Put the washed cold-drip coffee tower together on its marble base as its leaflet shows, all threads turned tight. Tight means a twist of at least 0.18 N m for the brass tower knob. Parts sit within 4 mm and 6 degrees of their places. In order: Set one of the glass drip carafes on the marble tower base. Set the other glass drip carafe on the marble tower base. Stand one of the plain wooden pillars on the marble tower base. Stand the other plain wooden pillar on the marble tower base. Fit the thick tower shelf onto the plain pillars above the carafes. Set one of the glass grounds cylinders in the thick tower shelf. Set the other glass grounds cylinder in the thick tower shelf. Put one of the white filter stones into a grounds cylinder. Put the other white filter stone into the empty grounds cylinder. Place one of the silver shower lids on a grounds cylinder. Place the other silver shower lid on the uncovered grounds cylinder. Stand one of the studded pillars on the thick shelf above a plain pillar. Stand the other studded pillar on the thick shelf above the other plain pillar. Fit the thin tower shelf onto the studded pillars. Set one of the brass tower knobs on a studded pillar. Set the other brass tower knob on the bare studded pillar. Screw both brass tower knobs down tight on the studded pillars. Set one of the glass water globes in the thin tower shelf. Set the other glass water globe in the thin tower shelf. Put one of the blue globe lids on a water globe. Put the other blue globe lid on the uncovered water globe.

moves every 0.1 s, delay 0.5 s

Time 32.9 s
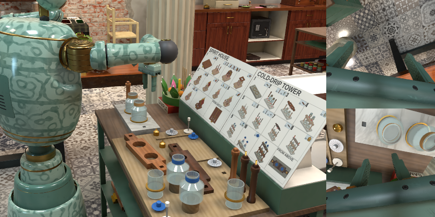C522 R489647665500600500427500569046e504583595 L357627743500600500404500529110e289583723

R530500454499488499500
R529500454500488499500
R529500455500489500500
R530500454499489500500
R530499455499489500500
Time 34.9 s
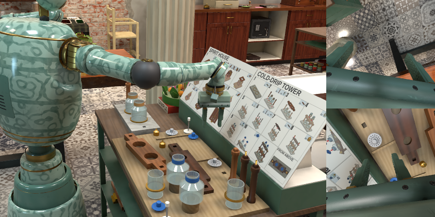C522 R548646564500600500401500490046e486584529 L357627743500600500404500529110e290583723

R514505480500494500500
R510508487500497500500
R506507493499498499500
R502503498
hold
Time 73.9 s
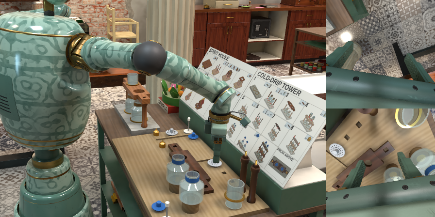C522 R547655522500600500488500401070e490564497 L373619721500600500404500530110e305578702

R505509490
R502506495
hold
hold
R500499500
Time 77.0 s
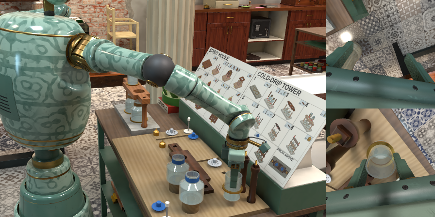C522 R557665506501600499483499401053e496574502 L373619721500600500405500530110e305578702

R473486546500496501500
R473486547500495500500
R474486546501496500500e505508504
R474486546501496501500
R474486546500496501500
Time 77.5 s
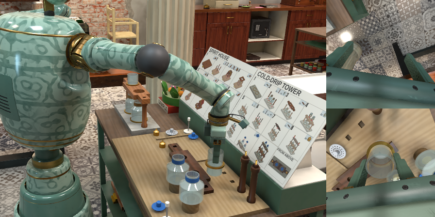C522 R544657533500600500491500400053e492565499 L373619721500600500404500530110e305578702

R474487545500496500500
R474486545500495500500
R474486545500495501500
R474486546500496501500
R475486546501496500500
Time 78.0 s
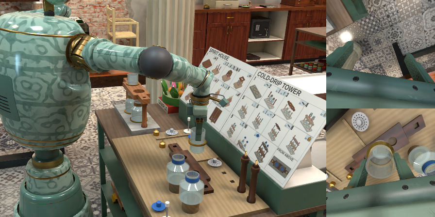C522 R532650557500600500498500400053e494568501 L373619721500600500405500530110e305578702

R475486546501496500500
R475486545500496500500
R474486546500496500500
R474487545500496500500
R474487545500496500500
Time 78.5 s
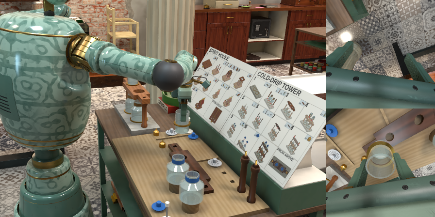C522 R518642585500600499507499400053e505583515 L373619721500600500404500530110e305578702

R474486545500496500500
R474486545500496500500
R474486546501496500500
R474487546501495500500
R474489545501495501500
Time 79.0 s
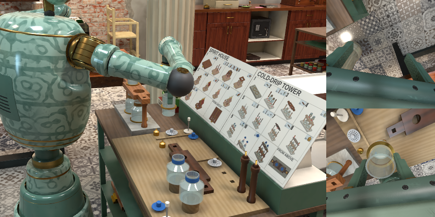C522 R505635611500600499515499401053e514593542 L373619721500600500404500530110e305578702

R473491546500496501500
R474493546500496500500
R475494546501496500500
R476495543501496500500
R478496538501497500500e477501538
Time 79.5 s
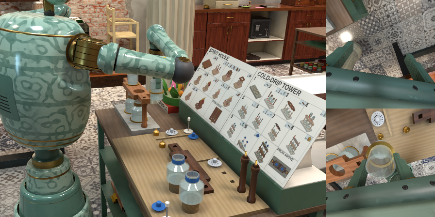C522 R493629634500600499523499403053e516591566 L373619721500600500404500530110e305578702

R482497532501497500500
R485500526
R490504518501498501500
R494507510
R498505505
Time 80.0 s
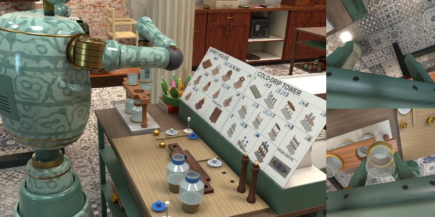C522 R480626660500600498530498405053e507587593 L373619721500600500404500530110e305578702

hold
hold
R500500499
R500501499
R498507500
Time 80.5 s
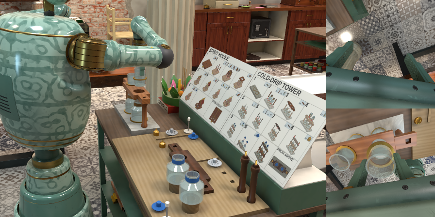C522 R475627671500600499533499406053e499589605 L373619721500600500405500530110e305578702

R495513501
R496514501
R499511500
R500509499
R500507499
R500506499
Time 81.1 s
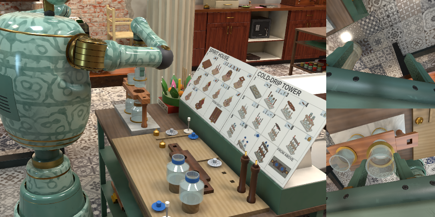C522 R474629671499600499533499406053e498591606 L373619721500600500404500530110e305578702

R500505500
R500503500
hold
hold
hold
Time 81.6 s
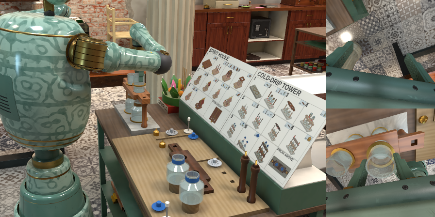C522 R473636671500600499533499406053e497595605 L373619721500600500404500530110e305578702

R500506499
R500513500
R500514500501500500500
R500511500501500500513
R500506499
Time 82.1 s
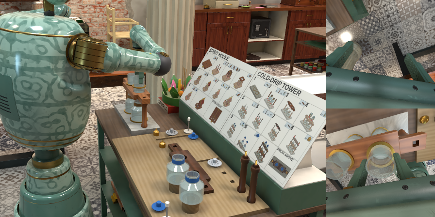C522 R473637671499600499533499406053e496597605 L373619721500600500404500530110e305578702

hold
hold
R500498500
R500490499
R500480498e503489502
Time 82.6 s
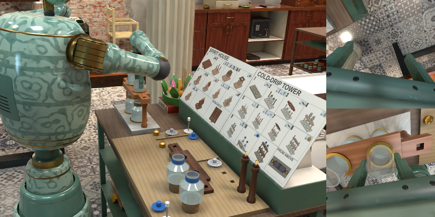C522 R474644671499600499533500406066e496601604 L373619721500600500404500530110e305578702

R502473491500501500500
R506472481500503500500
R512482467499505500500
R517494454499507500463
R519502448500508500500
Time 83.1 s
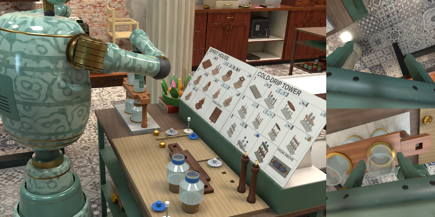C522 R474641671500600499533500406066e496600604 L373619721500600500404500530110e305578702

R519505447499509500500e524503451
R519506447499509500500
R519507448499508500500
R519507447499508501500
R519507447499508501500
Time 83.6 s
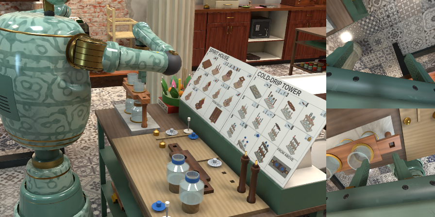C522 R479632655500600500525500403034e506592594 L373619721500600500404500530110e305578702

R518507448499509500500
R519507448499509500500
R519507448499508500500
R519507447499508500500
R519507447500508500500
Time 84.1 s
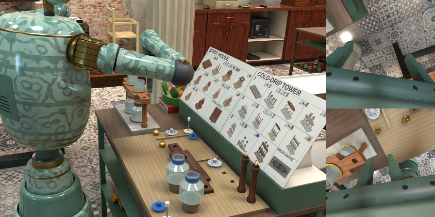C522 R489635624500600500508500400029e516593558 L373619721500600500404500530110e305578702

R518506448500508500500
R518506449499508500500
R518507449499509500500
R516507448500509500500
R513506447500508500500
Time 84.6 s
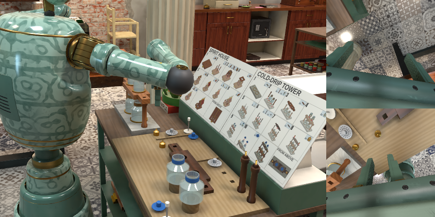C522 R498639595500600500492500400029e510587524 L373619721500600500405500530110e305578702

R508506447500508500500
R505506446500508500500
R503506446500508500500e459475477
R502506446500509500500e459481480
R501506447500509500500e462485484
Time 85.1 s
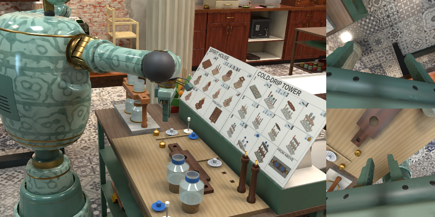C522 R506642566500600500476500403029e492567499 L373619721500600500404500530110e305578702

R500506446499508500500e464488487
R501506445499508500500e466492489
R501506446500508500500e470496492
R501507447500508500500e473499492
R501508446499508500500e477502493
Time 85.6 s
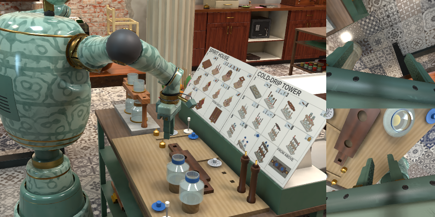C522 R506646537500600501461501408029e469553487 L373619721500600500404500530110e305578702

R502511446499508500500e482506494
R502514448500508500500e487510494
R501516453500507500500e491513494
R501516459499506500500e495514495
R501517467499505500500
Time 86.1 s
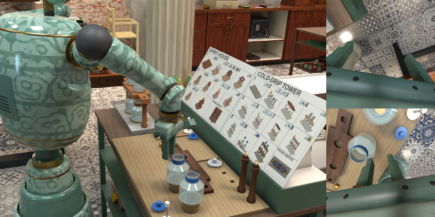C522 R505650507500600500447501415029e453551483 L373619721500600500404500530110e305578702

R501517476499503499500
R501515485499502499500
R501512492
R501506497
R500502499
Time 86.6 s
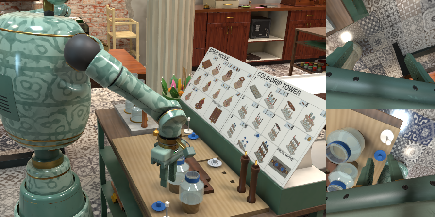C522 R504659483500600501437501422029e448559480 L373619721500600500404500530110e305578702

hold
hold
R500504500
R499510500
R499514500
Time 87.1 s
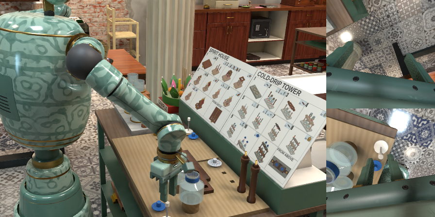C522 R504664478501600500436500423029e449563479 L373619721500600500404500530110e305578702

R499514501
R500511501
R500508500500501500500
hold
R500501500
hold
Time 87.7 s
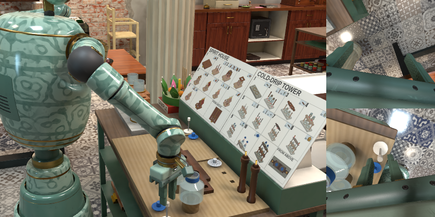C522 R504669478501600500436500423029e451565479 L373619721500600500405500530110e305578702

R500500500500500500479
hold
hold
hold
R500494500
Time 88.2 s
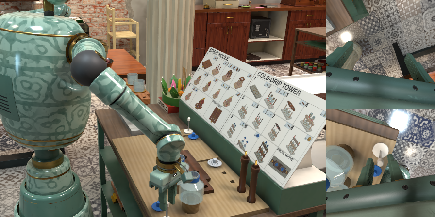C522 R504672478501600500435500424029e452567479 L373619721500600500404500530110e305578702

R500485501
R499475506500499500500
R498467512500498501500
R499461518500497501500e489476504
R499456524500497500500e488475505
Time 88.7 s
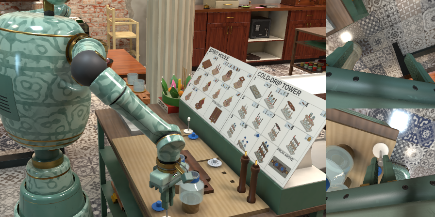C522 R504671478501600500435500424012e452566479 L373619721500600500404500530110e305578702

R499458530501496500500
R499464537501495500500
R500472544500494501500
R500479549500494501500
R499484551501493500500
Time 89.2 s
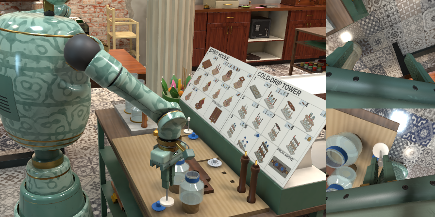C522 R504655484500600499438500422012e448557480 L373619721500600500405500530110e305578702

R499486551501493500500
R499489553501493500500e524497508
R500495555501493500500e531502508
R500499555501493500500e537506510
R499500554501493500500e540509514
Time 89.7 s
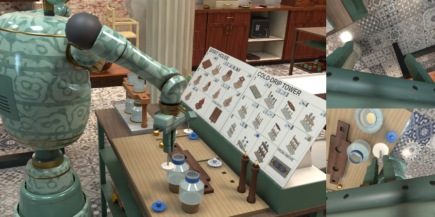C522 R505638507500600499446499416012e449544485 L373619721500600500404500530110e305578702

R499500554500493500500e543514515
R499499555500493500500
R498499555501493500500
R495500554501493500500
R491500553501492500500
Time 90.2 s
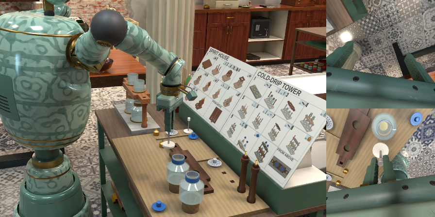C522 R507635540500600499459500409012e468544491 L373619721500600500404500530110e305578702

R486499553501492500500
R483499552500493500500
R482499551500494500500e531590552
R483500552501493500500
R482498553501492499500
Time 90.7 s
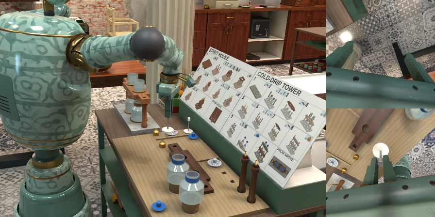C522 R506635570500600499472499404012e493560502 L373619721500600500404500530110e305578702

R480498553500492499500
R480499552500492499500
R480499550501493500500
R479498551501493501500
R480494549501493500500
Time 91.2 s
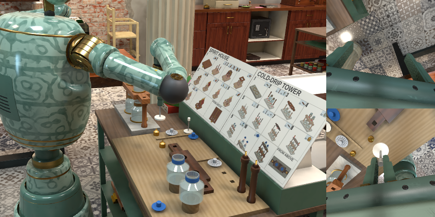C522 R497635598500600499485499401012e510598530 L373619721500600500405500530110e305578702

R481486548501493500500e498482553
R482479546500493500500
R483476545500493501500
R483474544501494501500e488475544
R483471543501494500500e485472541
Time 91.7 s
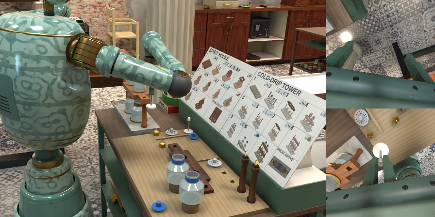C522 R488634627500600499499499400012e513601564 L373619721500600500404500530110e305578702

R483475544501494500500
R482484547501494501500
R481493549501493501500
R481497551501493501500e465495540
R482499549501493501500
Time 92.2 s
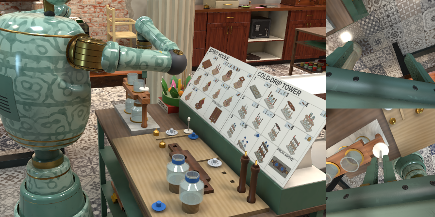C522 R479621652501600498512498401012e508586591 L373619721500600500404500530110e305578702

R483499546502493500500
R485497541502494500500
R488495533502496501500
R491497525501497501500
R494501517501498500500
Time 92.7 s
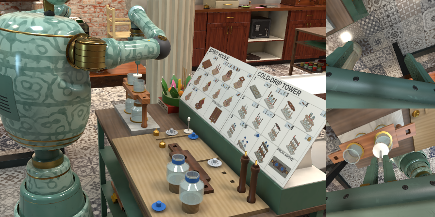C522 R470616679500600498525498403012e491581615 L373619721500600500405500530110e305578702

R497503510501498500500
R500503504
hold
hold
hold
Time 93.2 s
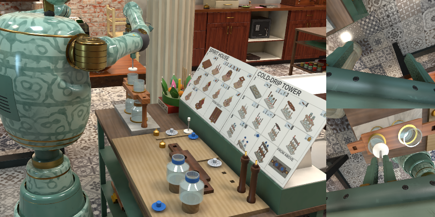C522 R465615695500600498532498405012e474578626 L373619721500600500404500530110e305578702

R500505500
R501511501
R500513501
R500510500
R500507499
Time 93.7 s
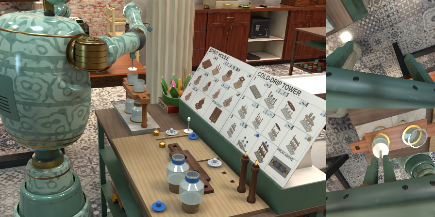C522 R464616697500600499533499406012e470578628 L373619721500600500405500530110e305578702

R500505499
R500505500
R500505500
hold
hold
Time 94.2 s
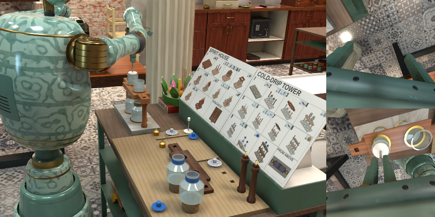C522 R465621698500600499534499406012e470581628 L373619721500600500404500530110e305578702

hold
hold
R500513499
R500527500
R500534500
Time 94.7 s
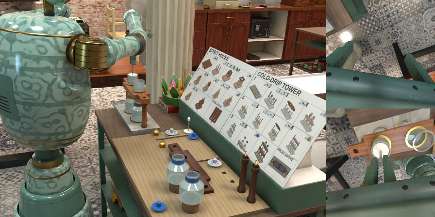C522 R465623698500600499533499406012e470582628 L373619721500600500404500530110e305578702

R500533500
R500527499
R500519499501500500510
R500509500500501500506
R500502500
R499499500500500500500
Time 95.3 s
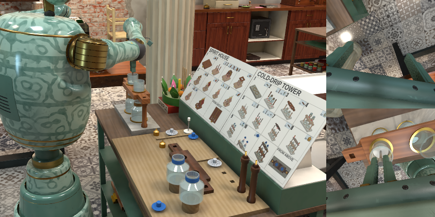C522 R465635698500600499534499406012e470588627 L373619721500600500404500530110e305578702

R499498499
R500490499
R502480498
R509475492500503500500
R518476484500506500500
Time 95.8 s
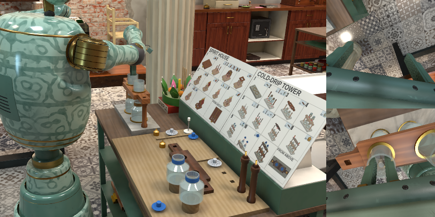C522 R464642698500600499533499406018e469593626 L373619721500600500404500530110e305578702

R530485475500510500500
R539495468500512501511
R543501464500514501500
R543504464499514500500
R541511466499513500500
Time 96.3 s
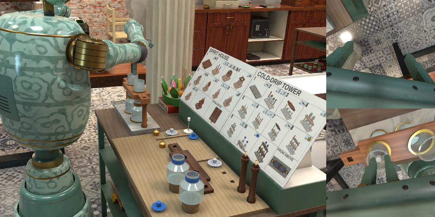C522 R468633694500600499529499404018e476590624 L373619721500600500404500530110e305578702

R540518467499513500500
R540523467500513500500
R539524468500513500500
R538525469500513500500
R538524470500512500500
